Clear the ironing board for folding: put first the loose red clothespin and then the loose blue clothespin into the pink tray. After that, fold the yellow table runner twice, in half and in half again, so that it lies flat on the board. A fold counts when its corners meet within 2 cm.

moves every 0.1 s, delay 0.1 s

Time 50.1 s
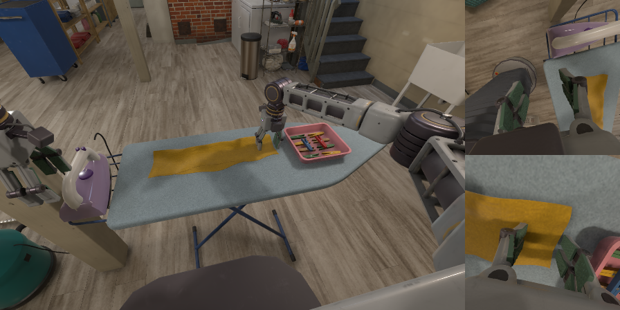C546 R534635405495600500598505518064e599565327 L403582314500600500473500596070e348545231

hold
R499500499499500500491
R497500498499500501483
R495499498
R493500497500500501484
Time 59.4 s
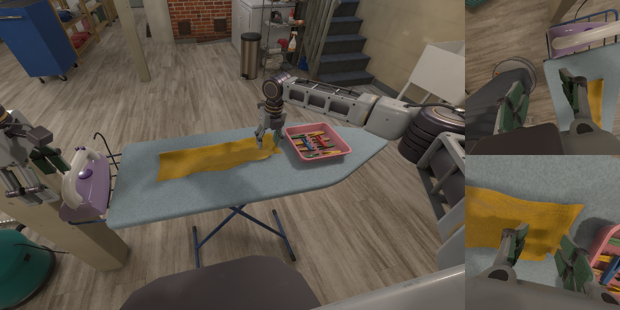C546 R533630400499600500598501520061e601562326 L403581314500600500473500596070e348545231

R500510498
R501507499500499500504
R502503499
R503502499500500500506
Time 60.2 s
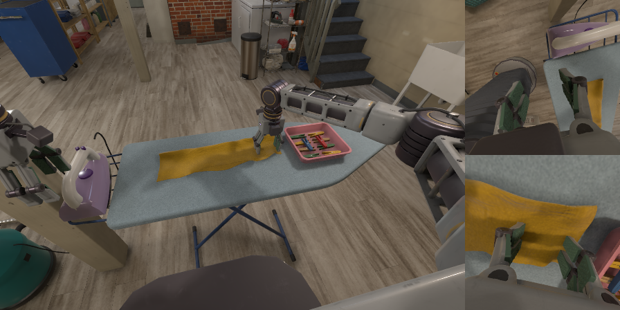C546 R533635400500600500598500521074e601564326 L403581314500600500473500596070e348545231

R504493500
R502486499
R492478497
R480474493e490490506
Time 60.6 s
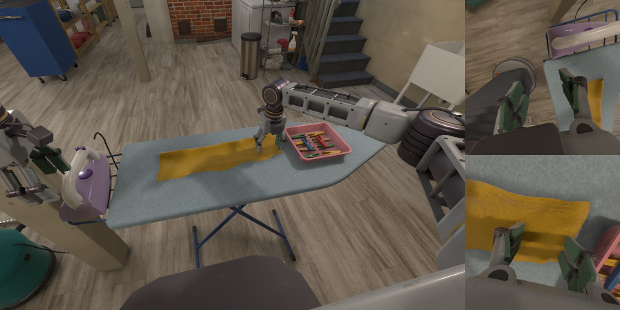C546 R534632400500600500598500521074e602563325 L403581314500600500473500596070e348545231

R466475489500499500500e482490510
R454478486
R448484484500499500500
R446487485500499500500
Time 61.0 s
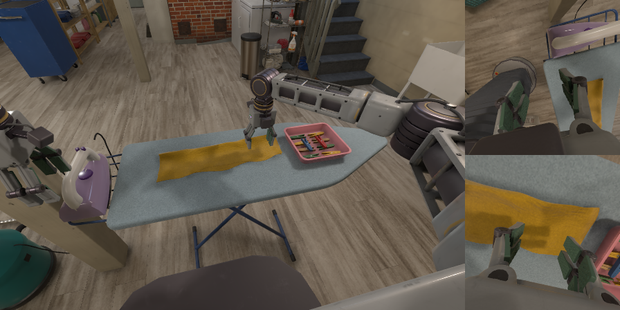C546 R520624396500600500598500522074e596560328 L403582314500600500473500596070e348545231

R444494484e461499513
R443498483
R442500483
R442500483500499500500
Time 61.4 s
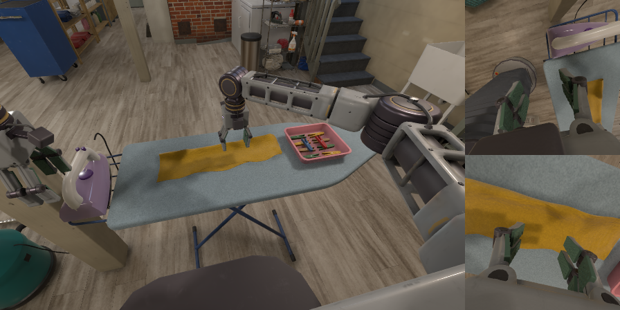C546 R494621388500600500597500522074e577561334 L403582314500600500473500596070e348545231

R442500483e450500506
R443500483
R444500483501499501500
R446502483
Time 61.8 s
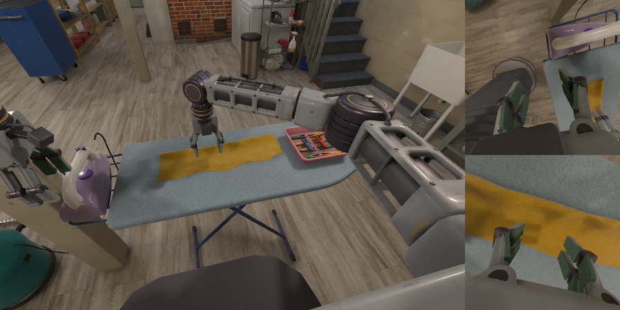C546 R469622382501600499597499523074e556561336 L403582314500600500473500596070e349545231

R454506486
R461510487
R471509490e468503493
R480507493
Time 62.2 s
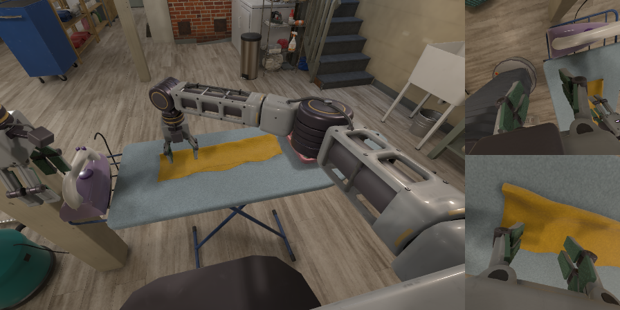C546 R452624376501600500597499524074e543563334 L403582314500600500473500596070e349545231

R490502496
hold
hold
hold
